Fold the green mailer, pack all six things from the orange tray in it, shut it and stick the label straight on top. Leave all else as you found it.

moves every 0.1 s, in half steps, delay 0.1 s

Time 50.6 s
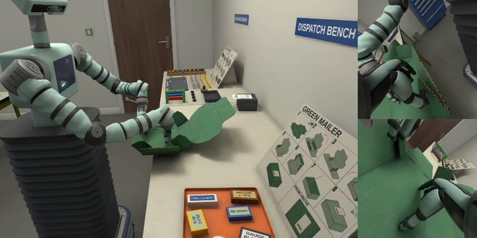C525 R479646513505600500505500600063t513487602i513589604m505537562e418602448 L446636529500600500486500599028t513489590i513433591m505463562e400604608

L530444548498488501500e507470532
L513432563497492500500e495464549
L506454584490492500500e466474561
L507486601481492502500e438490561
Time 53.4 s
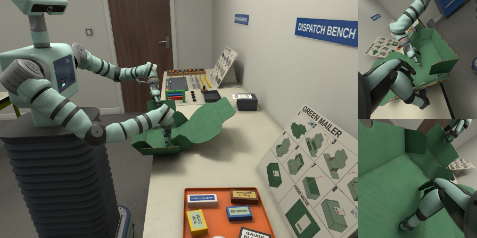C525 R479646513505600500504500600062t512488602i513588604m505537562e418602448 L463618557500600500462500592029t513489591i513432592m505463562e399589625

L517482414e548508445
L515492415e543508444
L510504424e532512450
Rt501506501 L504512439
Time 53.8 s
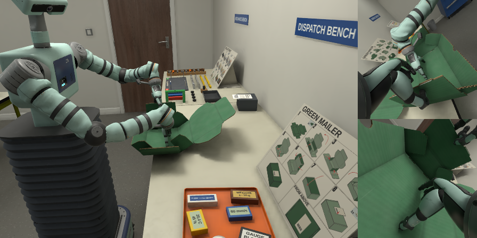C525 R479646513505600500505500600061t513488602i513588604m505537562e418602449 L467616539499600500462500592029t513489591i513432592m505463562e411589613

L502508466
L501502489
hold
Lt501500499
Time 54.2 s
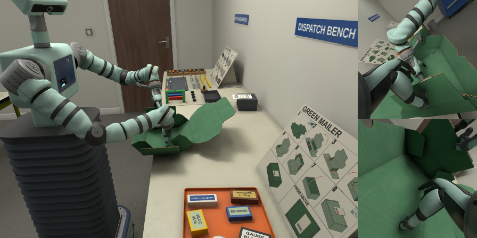C525 R479646513505600500504500600061t513489602i513588604m505537562e418602448 L467617533500600500462500592028t512489591i513432592m505463562e414591608

L500498500t501499500i500501500
L499488518i501507500
Ri502485503 L499474541500498500500
L509456561500494500500t501493499i501506498m500500499
L525440572500490500500t501484497i501511495m500500497
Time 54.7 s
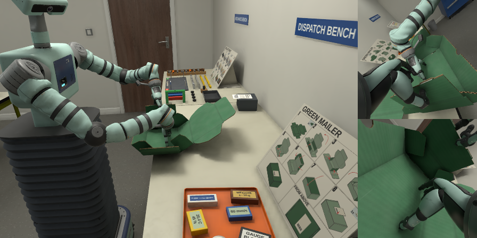C525 R479646513505600500504500600061t513489602i513588604m505537562e418602448 L467615537500600500461500592026t513488591i514437592m505463562e413589611

L551462559502498496500t502477493i503516491
Rt500506501 L576506540503514490500t502478492i503517492m500500497e518498478
L589538520503526488500t500508502i499495504m500501500
L590554506503532485500t500510505i498490507m500500503
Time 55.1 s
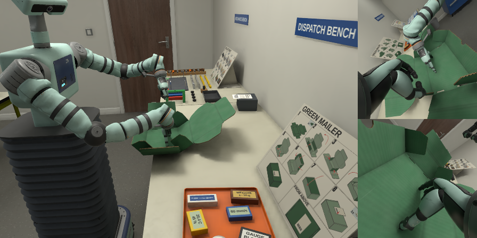C525 R479646513505600500504500600061t513488602i513588604m505537562e418602448 L477609550503600500462501593000t515468586i516453584m505463559e414584615

L577552501505530486500m500501503
L558542500504524489500i499496502m500500503
L536526500501514492500m500500501
Ri501485503
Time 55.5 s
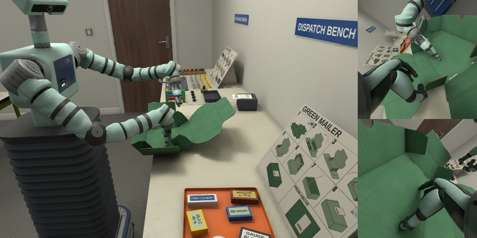C525 R479646513505600500504500600061t513489602i513588604m505537562e418602448 L494619552512599500483502599012t515478590i514443591m505464562e421585602

hold
hold
L502500499
hold
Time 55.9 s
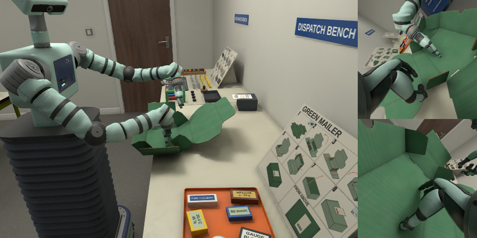C525 R478646513505600500504500600061t512489602i513588604m505537562e418602448 L495621552514599500485502599012t515478590i514443591m505464562e422585601

hold
L502518499
L502538499
L500544497
Rt501505501 L500542497
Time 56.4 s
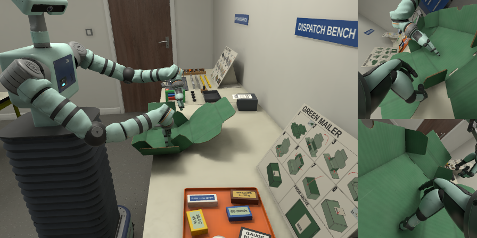C525 R478646513505600500504500600061t512489602i513588604m505537562e418602448 L496625552514599500485502599012t515478590i514443591m505464562e422586600

Ri502486504 L502538499
L500532500
L500518500
hold
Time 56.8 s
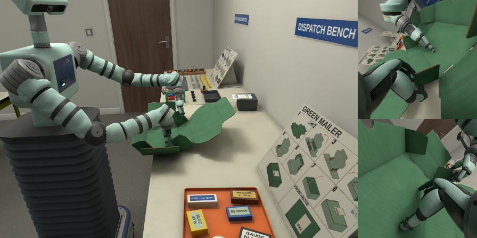C525 R479646513505600500504500600061t512489602i513588604m505537562e418602448 L496633551514599500485502599012t515478590i514443591m506464561e421589597

L500508500
hold
Lm499499504
Ri503486503 Lt500495500i501505500m500499503
Rt502505501
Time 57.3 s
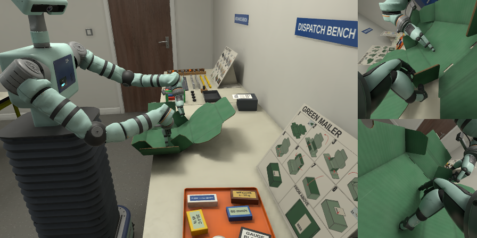C525 R478646513505600500504500600061t512489602i513588604m505537562e418602449 L496633551514599500485502599012t515478590i514443591m505464559e421589597

hold
Li500505500
Li500505500
Lt500499500
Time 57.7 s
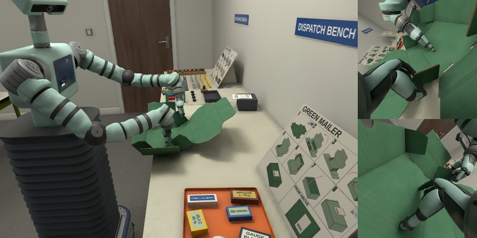C525 R479646513505600500504500600061t513489602i513588604m505537562e418602448 L496633551514599500485502599005t515473591i515448591m506464559e421589597

Ri502486503 Lt500498500i501505500
Lt500497500i501505500
L498506501503500500500t500496500i500499500
Lt500496500i500499500
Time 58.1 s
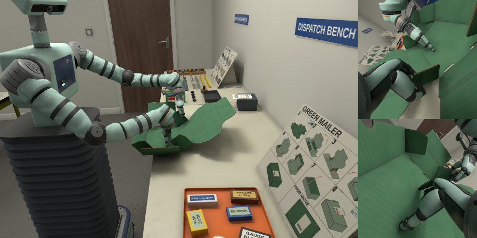C525 R479646513505600500504500600061t513489602i513588604m505537562e418602448 L496633551514599500485502599001t515472591i516452592m506464559e421589597

Lt500496500
Lt500496500
Lt500496500
Lt500500499i500501499
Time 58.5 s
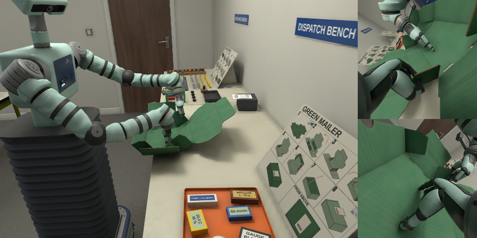C525 R479646513505600500504500600061t513489602i513588604m505537562e418602448 L496633552514599501485501599000t515467591i516451592m506464559e421589597

Lt501495496i501507496m500500502
Lt502488491i503514491m499500500
Lt503481486i504519486m500500498
Lt504481486i505519486m500500498
L498504501t504480486m500500498
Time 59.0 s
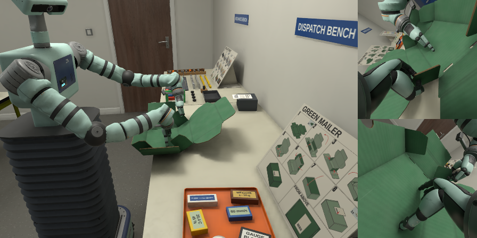C525 R479646513505600500504500600061t513489602i513588604m505537562e418602448 L496634551514599501485502599000t514466590i516453591m505464558e421589597

L493504501501502502500m500500498
L483502498501506502500t504481486m500500497
L472502496503510500500
L468504494503512500500
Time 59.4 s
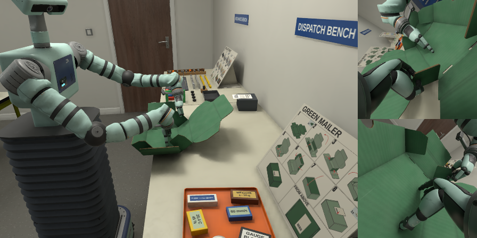C525 R479646513505600500504500600061t513489602i513588604m505537562e418602449 L494633550514599500488502599000t514465590i516453591m505463555e420590598

Rt501505501 L467508493501512502500
L467512493502510503500m500499499
L468516494502508503500
L469520496
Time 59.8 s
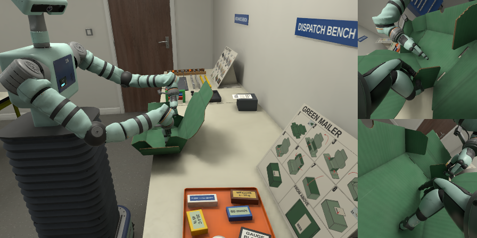C525 R478646513505600500504500600061t512489602i513588604m505537562e418602449 L487633549515599500496500600000t515465589i516453591m505463554e417592601

L473522498501502502500
L482524499
Rt502505501 L493522501
L498518501
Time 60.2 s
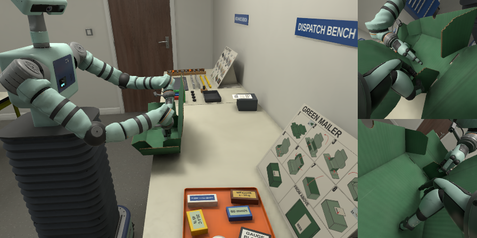C525 R478646513505600500504500600061t512489602i512588604m505537562e418602449 L481636548515599500498500600000t516465589i516453591m505463553e413595603

hold
Rt503505501
L507512502
hold
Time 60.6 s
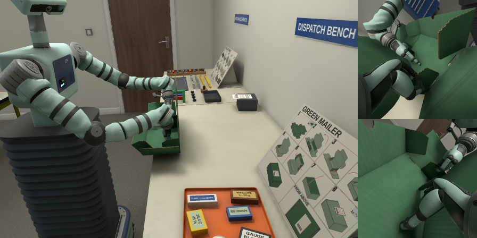C525 R478646513506600500505500600061t512489602i512588604m505537562e418602449 L481636548515599500498500600000t516465589i516453591m505463553e413595603

Lt502482488
Rt504505501
R498508497 L507510502
R495478496 L507508502
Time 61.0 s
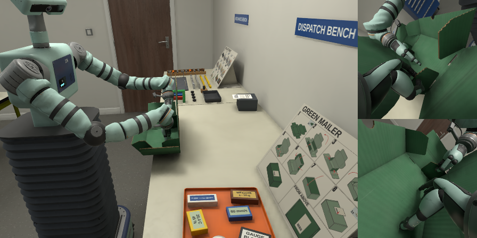C525 R478646513506600500504500600060t512490602i512588604m505537562e418602449 L481636548514599500498500600000t516465589i516453591m505463553e413595603

R492442496i503487503 L505506504
R489404499t499498501i500502500 L501504502t502481486
R483390491501502502500t498496501i499511498
R479392476504510502500i498513497
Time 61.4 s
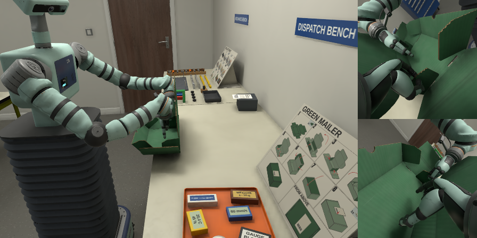C525 R477632512505600499505501600053t515492604i515577607m505537562e420600444 L482637548514599500498500600000t516465589i516453591m505463553e413595603

R479412450508524504500e490492442
R478448416516540508500e458514423
R478474393522550508500e432526411
R476484384523554510500e417526412
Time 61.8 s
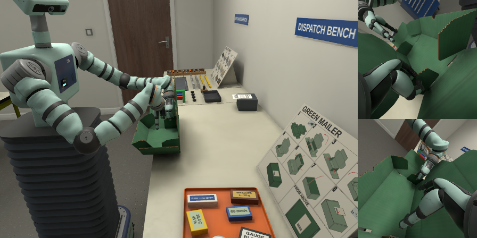C525 R472616499503600507527492596060t513490603i513588604m505537562e417598431 L482637548514599500498500600000t516465589i516453591m505463553e413595603

R476488384523556510500i500501500e412522422
R478490386522556508500e407518433
R476490384520556510500e405514442
R475488386520556510500e404510451
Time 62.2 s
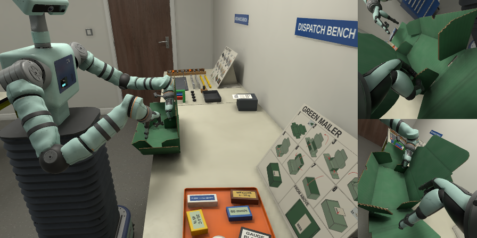C525 R468614474503597523565481574060t513490603i513589604m505537562e397603413 L482637548514599500498500600000t516465589i516453591m505463553e413595603

R474494391523558510500e403510463
R471504401525562509500e401516483
R468520419525566509500e399530507
R464542450526568510500e401546541
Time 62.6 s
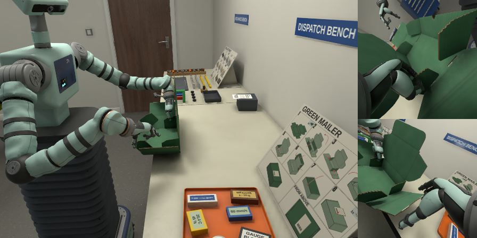C525 R463614452510592538591476534060t513490603i513589604m505537562e376606405 L482637548514599501498500600000t516465589i516453591m505463553e413595603

R463554475526566510500e408552571
R467554490522558508500e422548583
R475542497515542506500
R487520500505520504500
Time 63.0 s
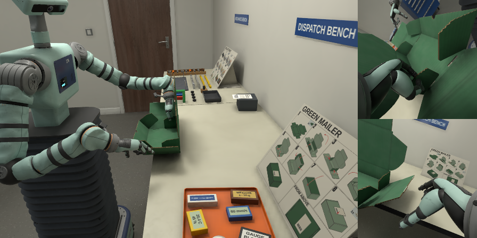C525 R456625446523585547597481487060t513490603i513588604m505537562e356616417 L482637548514599500498500600000t516465589i516453591m505463553e413595603

L498502501
R498498501
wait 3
R500498503
R498498504
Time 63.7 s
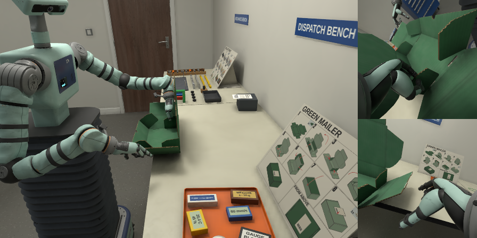C525 R455626446524585546597482482060t513490603i513588604m505537562e353618422 L482637548514599501498500600000t516465589i516453591m505463553e413595603

hold
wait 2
Rt500498499i500504498m500500503
Rt500491496i502511495m499508518
Rt498485492i503514492m498536534
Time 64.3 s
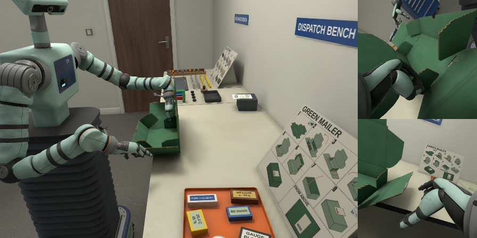C525 R455626447524585546597482482061t513489603i513589604m505537563e353618422 L482637548514599501498500600000t516465589i516453591m505463553e413595603

Rt499483489i504519487m498563528
Rt499487489i503515488m497563512
Rt501492493m501542497
Rt501496496m501521493
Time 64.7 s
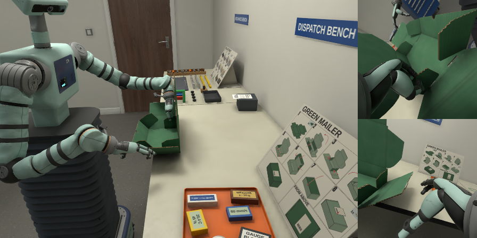C525 R455626447524585546597482482081t512472593i517606594m502590598e353618422 L482637548514599501498500600000t516465589i516453591m505463553e413595603

hold
R498500501
R493514511500502497500
R487530523 L501500502
